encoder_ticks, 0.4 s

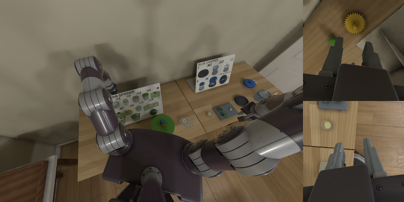R joints 46 9 17 115 0 18 0, 337 -476 316, 23 -25 -94, -72 -70 1, 34. L joints 33 44 26 79 1 31 -59, 429 430 133, 0 -1 -100, -42 -91 1, 36. Torso joints 891. Base. Camera 8 14 871, 50 10 -86, 20 -98 0
2574,2155,2243,3360,2045,2256,2044,34,2427,2547,2344,2946,2054,2406,1379,36,891,0,0,2048

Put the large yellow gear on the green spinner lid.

2574,2155,2243,3360,2045,2256,2044,34,2427,2654,2363,2884,2054,2338,1379,36,891,0,0,2048
